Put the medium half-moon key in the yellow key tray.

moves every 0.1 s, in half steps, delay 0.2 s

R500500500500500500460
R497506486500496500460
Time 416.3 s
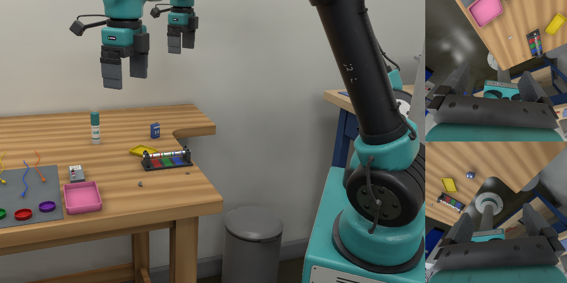C522 R478563597500600500535500594094 L456559480499600500535500594094

R493516465500492500460
R490526441500486500460
R488534420500480500460
R487540408500476500460
R485544406500474500463
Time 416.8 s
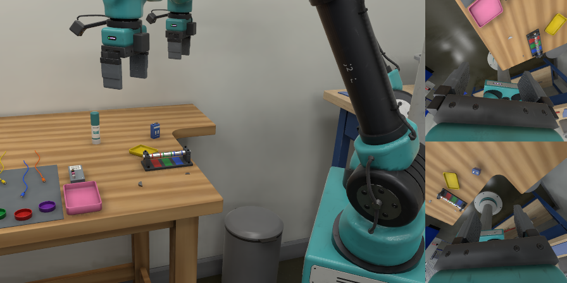C522 R476566590500600500529500596064 L456559480499600500535500594094

R485544406500476500500
R485544406498476500500
R485544410498476500500
R485548410500476500500
R487550410500476500500
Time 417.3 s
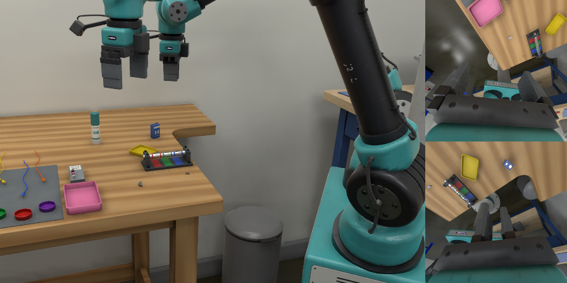C522 R472579562500600500503500600018 L456559480499600500535500594094

R487552412498476500500
R486556416498478500500
R486560418500478500500
R489562431500478500500
R492562445500480500500
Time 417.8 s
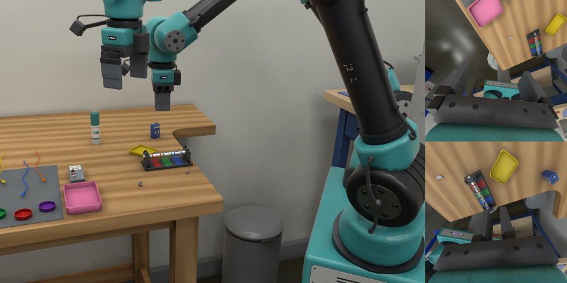C522 R468594538500600500481500598018 L456559480499600500535500594094

R495554465500484500500
R498544480498488502500
R499526492498494502500
R500512498500498500500
hold
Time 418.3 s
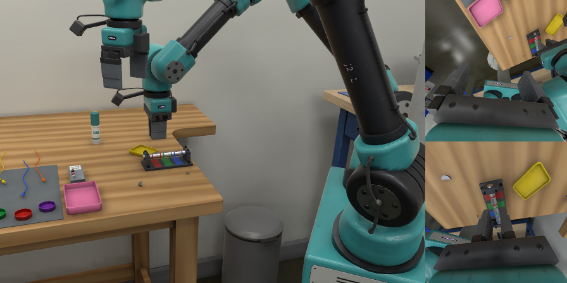C522 R467609526500600500466500594018 L456559480499600500535500594094

hold
R500502500
R500518498
R501534494500498500500
R501538494
R500534496
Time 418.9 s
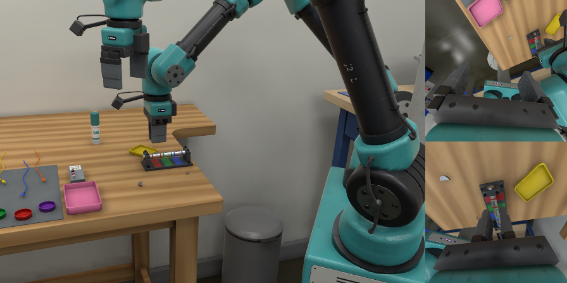C522 R467611526500600500466500594018 L456559480499600500535500594094

R500522498
R500514500
hold
hold
R500500500500500500482
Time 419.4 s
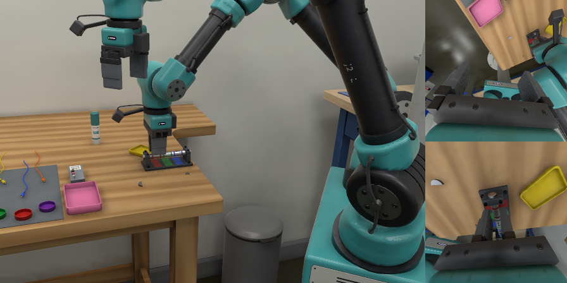C522 R467618525500600500465500594018 L456559480499600500535500594094

hold
hold
hold
hold
hold
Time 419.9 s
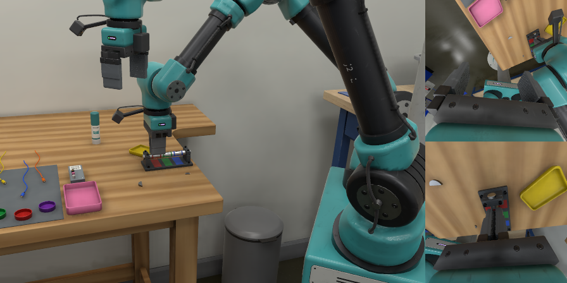C522 R467619525500600500465500594004 L456559480499600500535500594094

hold
R500494500
R500488500
R500478500
R500466500
R500456500
R500446500
R500444500
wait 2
R495470508502510500500
R491496513500518500500
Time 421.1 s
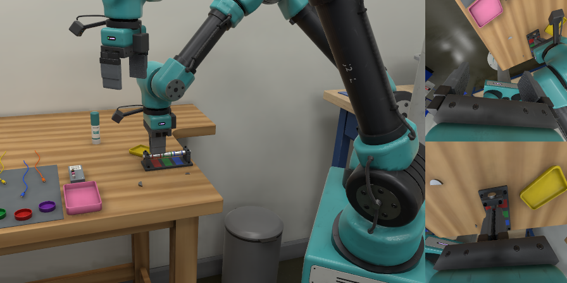C522 R467615525501600499465501594003 L456559480499600500535500594094

R488496521500526500500
R485496525502534498500
R483498528500536500500
R481498528500536500500
R483500528500536500500
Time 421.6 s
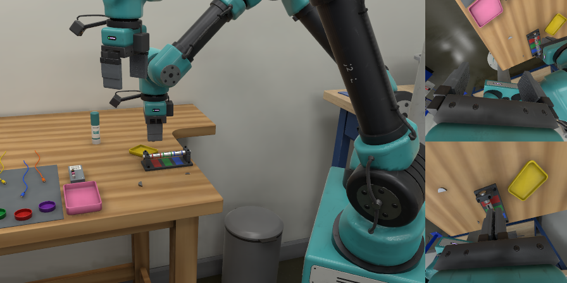C522 R464611530500600500484500599003 L456559480499600500535500594094

R483500528500536500500
R483502530500536500500
R481504528502534500500
R483508528502534500500
R483512526500534500500
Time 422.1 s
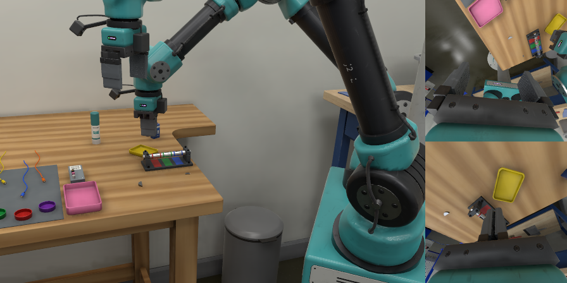C522 R459610538500600500518500598003 L456559480499600500535500594094

R486514521500532500500
R490514517500528502500
R493512513500522502500
R495510508500514500500
R498506502
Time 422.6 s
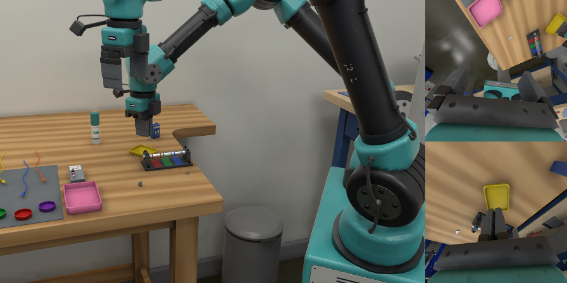C522 R455614544500600500548500588003 L456559480499600500535500594094

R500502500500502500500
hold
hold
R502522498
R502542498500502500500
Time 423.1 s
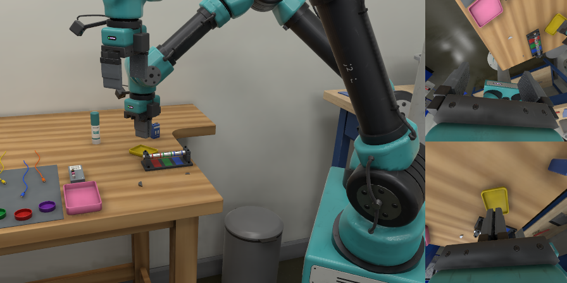C522 R454615545500600500554500584003 L456559480499600500535500594094

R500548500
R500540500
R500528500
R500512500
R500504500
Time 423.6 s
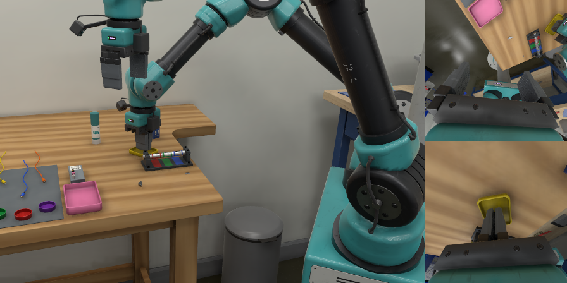C522 R455625545500600500554500584003 L456559480499600500535500594094

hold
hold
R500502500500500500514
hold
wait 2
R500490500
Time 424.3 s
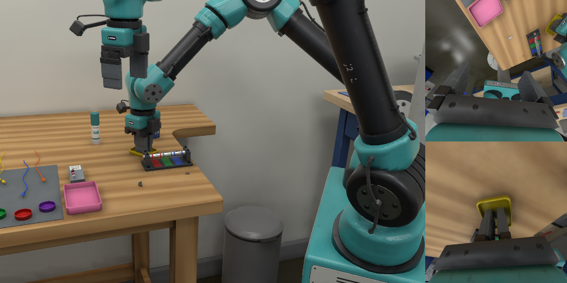C522 R455626545500600500554500584013 L456559480499600500535500594094

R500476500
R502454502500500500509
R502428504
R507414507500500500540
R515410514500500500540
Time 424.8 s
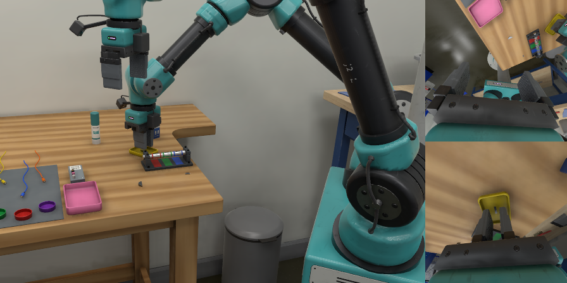C522 R455621545500600500554500584019 L456559480499600500535500594094

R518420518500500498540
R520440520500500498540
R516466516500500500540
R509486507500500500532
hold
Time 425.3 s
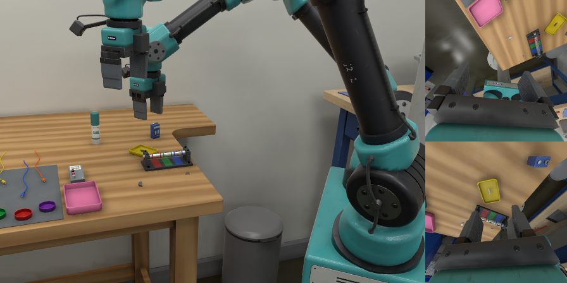C522 R459599549500600500554500584062 L456559480499600500535500594094

R498500500
hold
R500500500
hold
hold
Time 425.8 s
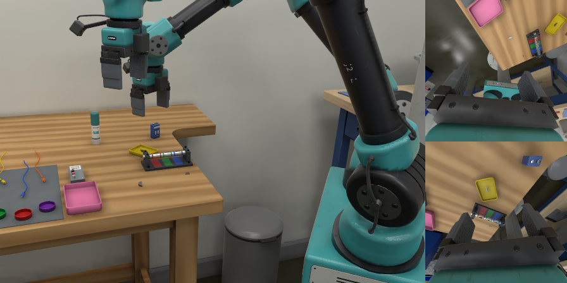C522 R460597550500600500554500584094 L456559480499600500535500594094

hold
hold
hold
hold
hold
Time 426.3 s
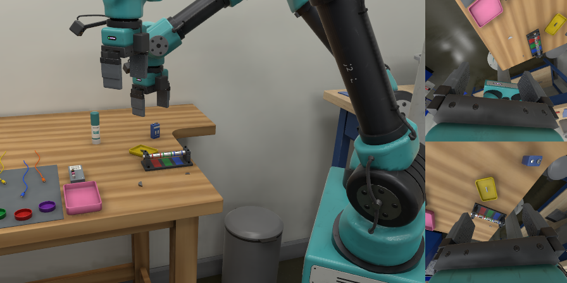C522 R460597550500600500554500584094 L456559480499600500535500594094

hold
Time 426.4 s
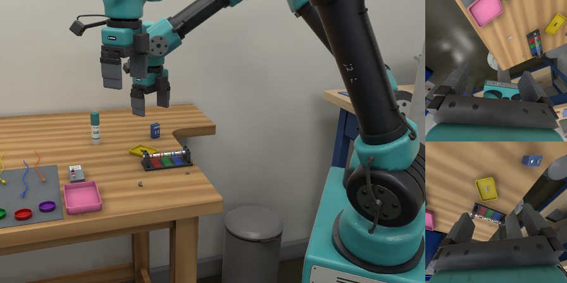C522 R460597550500600500554500584094 L456559480499600500535500594094

hold
hold
hold
hold
hold
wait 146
done
